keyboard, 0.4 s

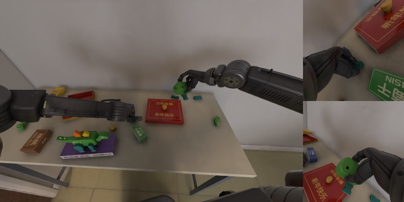R 144 308 416, -46 88 12, -32 -29 90, 43, tips 12 8 104, 20 64 105, 5 65 105, -8 29 84, -19 36 84. L -106 485 358, 0 100 0, -5 0 -100, 12, tips 12 -26 105, 20 -51 106, 5 -50 106, -8 -34 56, -18 -33 50. Base. Camera 498, 0 70 72, 100 0 0

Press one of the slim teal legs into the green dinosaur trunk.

R> x15 L> x12 thumb 1 -7 -3 index -1 2 -2 middle 0 1 -2 ring 0 0 -2 little 0 0 -2
